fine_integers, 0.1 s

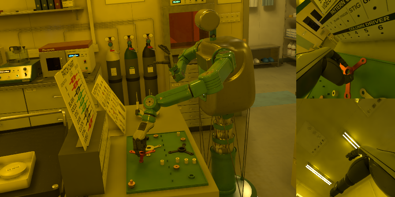R 377 -251 347, 93 0 36, -36 0 93, 96, tips 15 -12 123, 21 106 124, 4 106 125. L 546 558 57, 1 0 -100, -54 -84 -1, 14, tips 15 -27 124, 16 -68 125, 7 -45 63. Base. Camera 541 1762 702, -4 -95 -31, -99 6 -8
37672,-25115,34745,9295,9306,13625,9600,1504,-1208,12306,2121,10569,12423,405,10637,12531,54555,55824,5706,-30121,8786,-69,1445,1494,-2703,12385,1598,-6797,12500,679,-4499,6285,0,0,0

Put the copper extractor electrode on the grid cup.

37658,-25121,34736,9302,9309,13626,9600,1500,-1198,12309,2123,10560,12426,403,10630,12534,54042,50661,7362,-29544,10764,12,0,1646,-4367,11901,1737,-5151,12034,681,-4505,6281,1,1,0
